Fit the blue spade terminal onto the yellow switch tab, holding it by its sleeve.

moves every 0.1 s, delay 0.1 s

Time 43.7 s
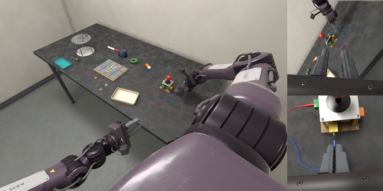C550 R556680414460587531560500580003e583569332 L497640331565526571520585451022e407578238

R499497499
R498498500
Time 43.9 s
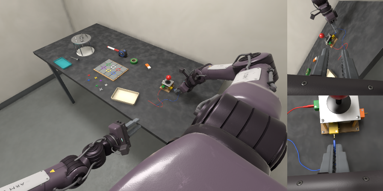C550 R555680414460586531560499580003e583570332 L497640331565526571520585451022e407578238

R498498500
R497498500
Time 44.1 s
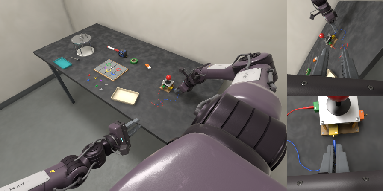C550 R555680415460586531560499580003e583570332 L497640331565526571520585451022e407578238

R496497501
R495497502
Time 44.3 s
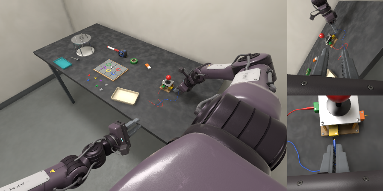C550 R554680415460587531560499580003e582570332 L497640331565526571520585451022e407578238

R494497503
R492497504
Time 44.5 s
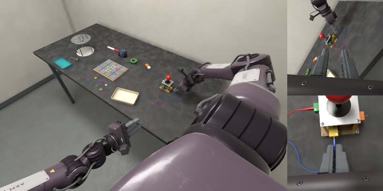C550 R554680415461587530560499580003e582571333 L497640331565526571520585451022e407578238

R491497505
R489497507
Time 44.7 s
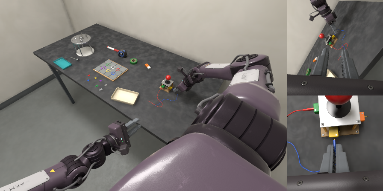C550 R553680416461587530560499580003e581571333 L497640331565526571520585451022e407578238

R488497508
R489497507
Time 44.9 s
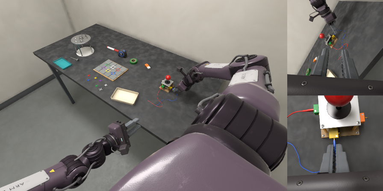C550 R552680417461587530560499580003e580572334 L496640332565526572520585451022e407578238

R489497506
hold
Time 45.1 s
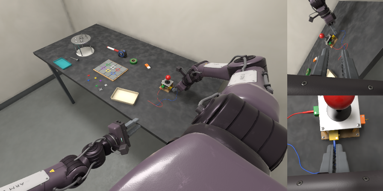C550 R552680417462588529560500580003e579573334 L496640332565526572520585451022e407579239

hold
R492497504
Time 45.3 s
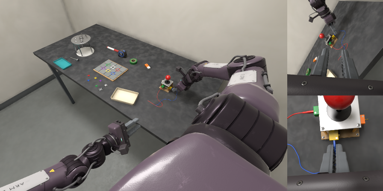C550 R552680417462588529560499580003e579573334 L496640332565526572520585451022e406579239

R494497502
R497498500
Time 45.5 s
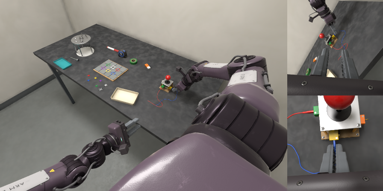C550 R552680417462588530560499580003e579573334 L496640332565526572520585451022e406579239

R500498499
R500498498
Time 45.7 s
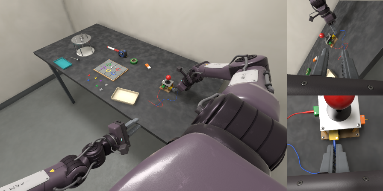C550 R553680416462587530560499580003e580572333 L496640332565526571520585451022e407578238

R500498497
R502498497
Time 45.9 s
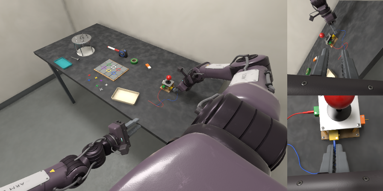C550 R553680416461587531560499580003e581571333 L497640331565526571520585451022e407578238

hold
hold
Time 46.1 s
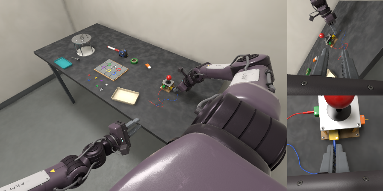C550 R553680416460586531561499580003e582571332 L497640331565526571520585451022e407578238

hold
R501498498500500500523
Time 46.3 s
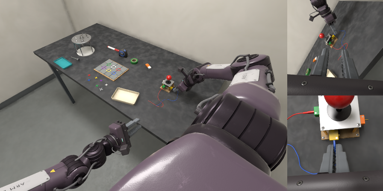C550 R553680416460586531560499580003e582571332 L497640331565526571520585451022e408578238

hold
hold
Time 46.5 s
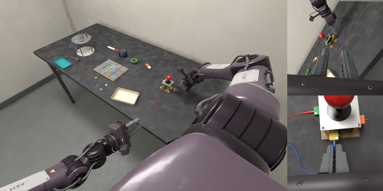C550 R553680416460586531560500580003e582571332 L497640331565526571520585451022e408578238

R500498498
hold
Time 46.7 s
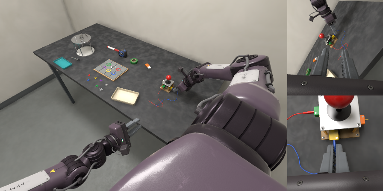C550 R553680416460586531560500580004e582571332 L497640331565526571520585451022e407578238

hold
R501498498
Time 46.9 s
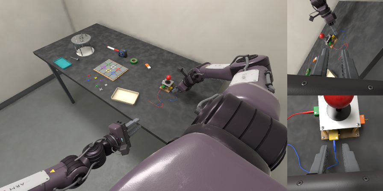C550 R553680416460586531560500580026e581571333 L497640331565526571520585451022e407578238

hold
R501498497
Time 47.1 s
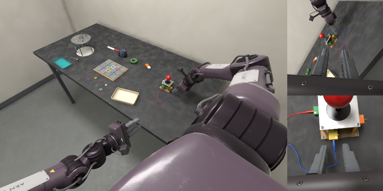C550 R553680416460586531560499580026e581571333 L497640331565526571520585451022e407578238

R503493496
R505486494
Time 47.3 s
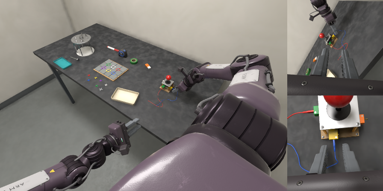C550 R553680416460586531560500580026e582571332 L497640331565526571520585451022e407578238

R508476492
R511468490
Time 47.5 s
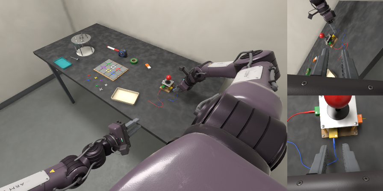C550 R555676415460586531560499580026e583568332 L497640331565526571520585451022e407578237

R510464489
R508465489
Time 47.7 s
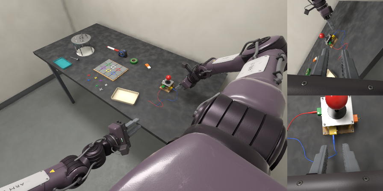C550 R557669413460586531560499580026e584558333 L497640331565526571520585451022e407578238

R507470492
R506476494
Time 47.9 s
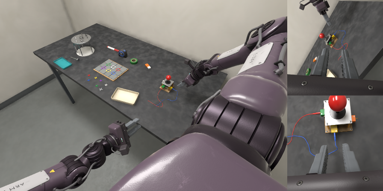C550 R559661411460586531560499580026e584547334 L497640331565526571520585451022e407578238

R504483495
R502489496
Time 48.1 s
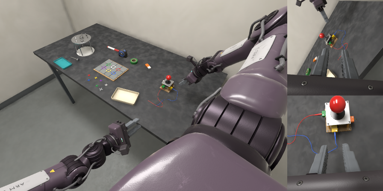C550 R560657411460586531560499580026e583542333 L497640331565526571520585451022e407578238

R501494497
hold
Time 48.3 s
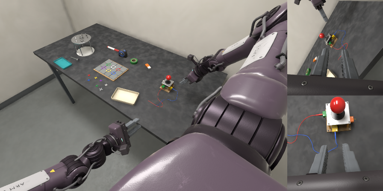C550 R560655410460586531560499580026e582539333 L497640331565526571520585451022e407578238

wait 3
R500499499
hold
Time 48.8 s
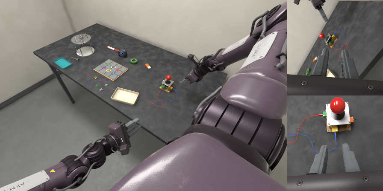C550 R560655410460586531560499580026e582539333 L497640331565526571520585451022e407578238

hold
hold
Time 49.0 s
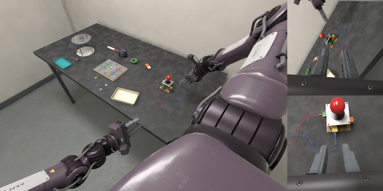C550 R560655410460586531560499580026e582539333 L497640331565526571520585451022e407578238

hold
hold
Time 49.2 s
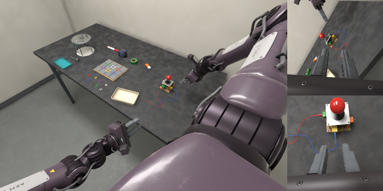C550 R560655410460586531560499580026e582539333 L497640331565526571520585451022e407578238

hold
hold
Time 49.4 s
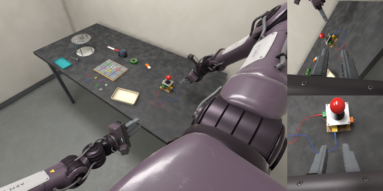C550 R560655410460586531560499580026e582539333 L497640331565526571520585451022e407578238

hold
hold
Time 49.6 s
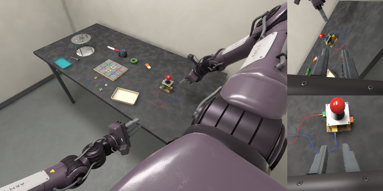C550 R560655410460586531560499580026e582539333 L497640331565526571520585451022e407578238

done
